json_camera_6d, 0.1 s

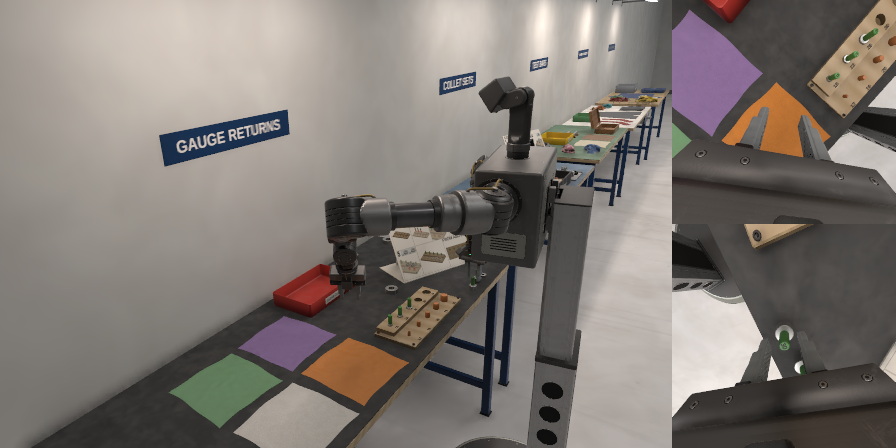R 562 216 2013, 5 94 34, -74 -19 65, 37. L 46 233 1603, 10 76 65, 99 0 -14, 42. Base. Camera 985, -5 -94 -34
{"right": {"position": [0.562, 0.216, 2.013], "rotation": [-0.675, 0.283, -0.682, -0.736, -0.191, 0.650], "gripper": 0.037}, "left": {"position": [0.046, 0.233, 1.603], "rotation": [0.107, -0.652, 0.750, 0.990, -0.002, -0.143], "gripper": 0.042}, "base": [0.000, 0.000, 0.000]}

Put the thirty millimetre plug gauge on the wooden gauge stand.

{"right": {"position": [0.563, 0.229, 2.018], "rotation": [-0.675, 0.281, -0.682, -0.736, -0.192, 0.649], "gripper": 0.037}, "left": {"position": [0.046, 0.233, 1.603], "rotation": [0.107, -0.652, 0.750, 0.990, -0.003, -0.143], "gripper": 0.042}, "base": [0.000, 0.000, 0.000]}
